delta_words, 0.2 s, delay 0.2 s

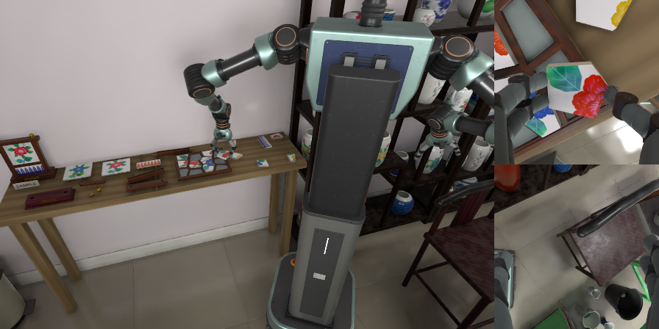R 780 738 1062, 39 87 30, 92 -34 -18, 126, tips 0 -75 146, 12 74 147, -12 74 147. L -117 875 1271, 0 100 0, 94 0 -35, 53, tips 0 36 145, 12 -35 147, -12 -34 147. Base. Camera 946, 0 60 80, 100 0 0

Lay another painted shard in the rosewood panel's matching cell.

R right 0 L left 86 down 3 away 22 cw 30 close 15t500490498i500509499m500508499 B500500500
